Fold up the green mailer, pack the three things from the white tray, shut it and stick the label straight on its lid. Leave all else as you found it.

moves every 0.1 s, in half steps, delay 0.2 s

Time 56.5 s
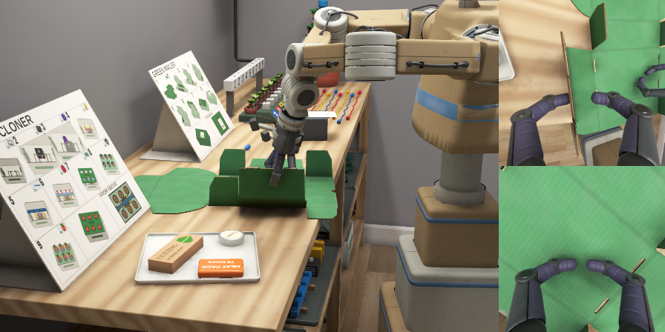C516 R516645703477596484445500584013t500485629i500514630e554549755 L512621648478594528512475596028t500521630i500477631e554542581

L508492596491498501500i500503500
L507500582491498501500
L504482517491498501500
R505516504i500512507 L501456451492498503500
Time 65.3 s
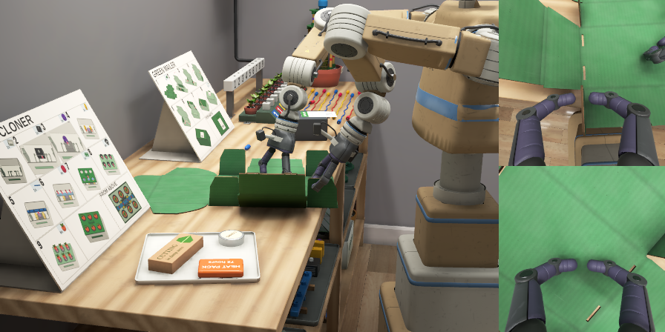C516 R511646704474595483445500583013t500485628i500515629e554549755 L535633659444583504506500600017t500517630i500484631e550537629

Ri500501505 Lt500496500i500505500
Lt500496500i500505500
Rt500496506 Lt500496500i500505500
Lt500496500i500505500
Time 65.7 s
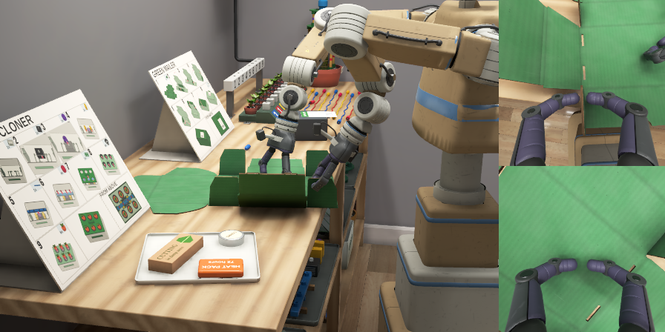C516 R511646704474595483445500583013t500485629i500515630e554549755 L535633659444583504506500600008t500514630i500490631e550537629

Ri500502506 Lt500496500
Lt500498498i500506496
Lt500492493i500515488
Rt500495506 Lt500486489i500523481
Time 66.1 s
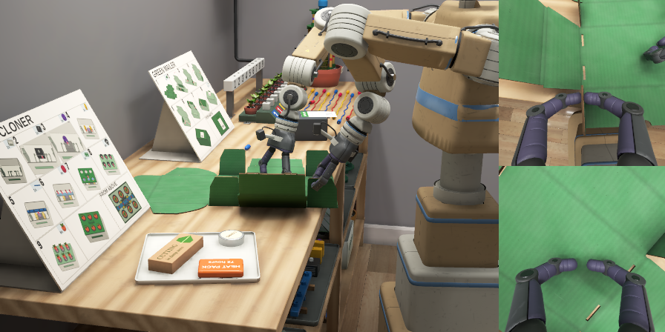C516 R511645704474595483445500583012t500485629i500514630e554549755 L535632659444583504506500600000t500510631i500494632e550537629

Ri500503505 Lt500485489i500523481
Lt500485489i500524481
L501502502
Ri500504505 L498506504499500498500
L493508504499500488500
